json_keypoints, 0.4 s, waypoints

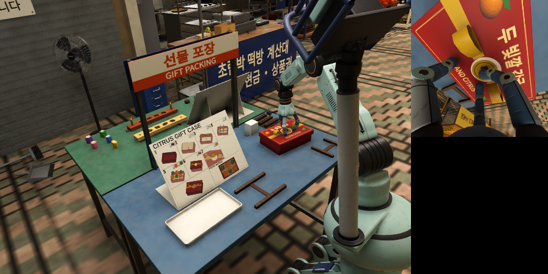R 446 -223 84, -15 0 -99, 43 -90 -7, 44, tips 0 -52 147, 5 4 143, -28 16 147. Base. Camera -350 893 877, 69 -50 -52, -63 -77 -9
{"arm": {"points": [463.9, -223.2, 202.1, 431.8, -193.7, 85.8, 459.5, -251.6, 81.3], "thumb": [0.0, -51.8, 146.8], "index": [4.8, 4.1, 143.5], "middle": [-28.0, 16.1, 146.6]}, "base": [0.0, 0.0, 0.000]}

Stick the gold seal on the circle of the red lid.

{"arm": {"points": [464.0, -223.4, 201.4, 429.3, -188.4, 85.5, 462.4, -257.4, 80.1], "thumb": [0.0, -52.1, 146.8], "index": [10.8, 7.1, 146.0], "middle": [-38.6, 23.0, 148.2]}}
